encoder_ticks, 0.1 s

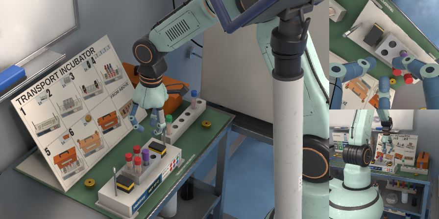R joints -10 13 112 0 44 -100, 415 84 957, 2 3 -100, -35 94 2, 28, tips 0 -22 146, 19 11 146, -19 12 147. Torso joints 243. Base. Camera -389 910 1884, 54 -59 -60, -74 -67 0
1931,2190,3325,2046,2553,905,28,0,-22,146,19,11,146,-19,12,147,243,0,0,2048

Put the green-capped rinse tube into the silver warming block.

2001,2201,3278,2059,2590,915,30,0,-22,146,19,12,146,-19,11,147,243,0,0,2048
